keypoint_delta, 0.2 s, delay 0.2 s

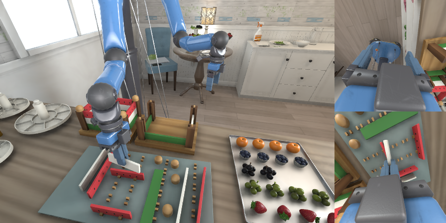R -150 433 345, 13 97 -18, -40 -11 -91, 7. L 240 375 790, 0 100 0, -55 0 -83, 94. Base. Camera 539, 0 57 82, 100 1 0

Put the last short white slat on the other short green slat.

R514467545492500488488503507 L500500500 B500500500
